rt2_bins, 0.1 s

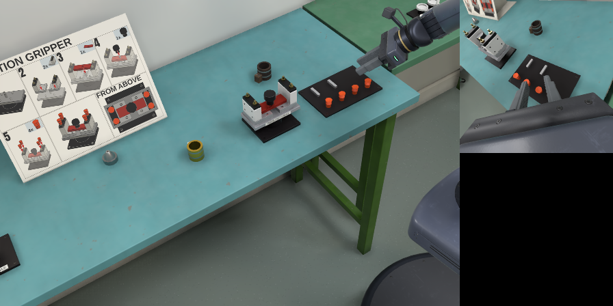R 521 -68 97, 58 48 -65, 61 -79 -4, 33. Base. Camera -203 880 1030, 57 -38 -73, -63 -77 -9

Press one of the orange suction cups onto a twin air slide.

0 126 122 120 127 127 122 178 128 128 128
